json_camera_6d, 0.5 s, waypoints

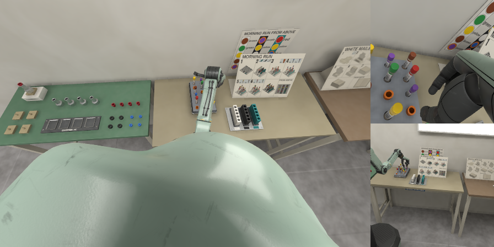R 183 -239 908, 0 44 90, 54 -76 37, 14, tips 20 33 148, 21 80 150, 8 53 90, -13 48 80. Base. Camera 853, 0 -43 -90
{"arm": {"position": [0.183, -0.239, 0.908], "rotation": [-0.841, -0.489, 0.233, 0.542, -0.756, 0.368], "gripper": 0.014, "thumb": [0.020, 0.033, 0.148], "index": [0.021, 0.080, 0.150], "middle": [0.008, 0.053, 0.090], "ring": [-0.013, 0.048, 0.080]}, "base": [0.000, 0.000, 0.000]}

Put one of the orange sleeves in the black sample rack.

{"arm": {"position": [0.182, -0.204, 0.981], "rotation": [-0.840, -0.489, 0.234, 0.542, -0.756, 0.368], "gripper": 0.015, "thumb": [0.020, 0.032, 0.148], "index": [0.020, 0.080, 0.150], "middle": [0.008, 0.053, 0.090], "ring": [-0.013, 0.048, 0.080]}, "base": [0.000, 0.000, 0.000]}
